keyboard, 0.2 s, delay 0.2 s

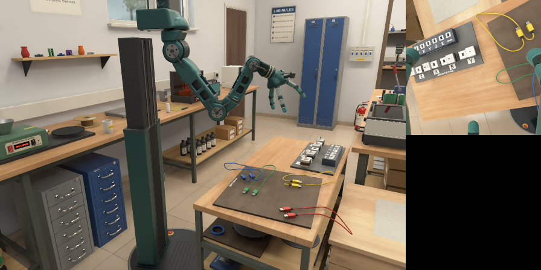R 377 265 1284, 42 91 -8, -90 40 -14, 148, tips 0 -84 153, 73 42 153, -73 42 153. Base. Camera 593, -1 30 95, 100 2 0

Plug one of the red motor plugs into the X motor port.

B 3 0 -4.7
